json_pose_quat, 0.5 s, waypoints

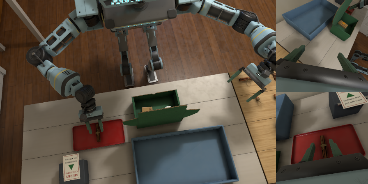R 644 -312 54, 69 2 -73, 3 -100 0, 47. L 604 394 185, 31 -65 -69, -90 -44 0, 110. Base. Camera 888 -96 1104, -36 2 -93, 17 99 -4
{"right": {"position": [0.644, -0.312, 0.054], "rotation": [0.007, -0.929, -0.011, -0.370], "gripper": 0.047}, "left": {"position": [0.604, 0.394, 0.185], "rotation": [0.209, 0.780, -0.488, 0.331], "gripper": 0.110}, "base": [0.000, 0.000, 0.000]}

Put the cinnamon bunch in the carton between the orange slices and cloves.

{"right": {"position": [0.651, -0.312, 0.021], "rotation": [0.005, -0.928, -0.009, -0.371]}, "left": {"rotation": [0.211, 0.779, -0.488, 0.333]}}
